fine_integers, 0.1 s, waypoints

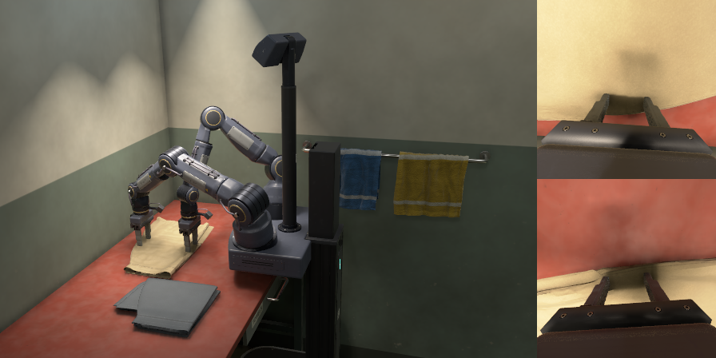R 388 -11 841, 0 0 -100, -1 100 0, 61. L 604 -11 842, 0 0 -100, 0 100 0, 61. Base. Camera -479 1758 1768, 27 -91 -32, -96 -28 -2
38777,-1098,84139,-85,31401,-42,6080,60443,-1091,84203,-27,-31408,-35,6119,0,0,0

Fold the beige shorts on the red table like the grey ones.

38766,-1073,83384,-70,31405,-48,6085,60442,-1076,83424,-35,-31417,-33,6119,-2,-6,-1
